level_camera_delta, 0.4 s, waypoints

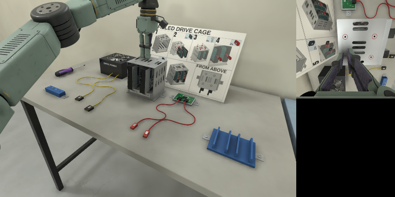R 2 203 728, 0 100 0, -51 0 -86, 12. Base. Camera 368, 2 51 86, 100 -4 0

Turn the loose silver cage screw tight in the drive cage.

R501500507500391500500
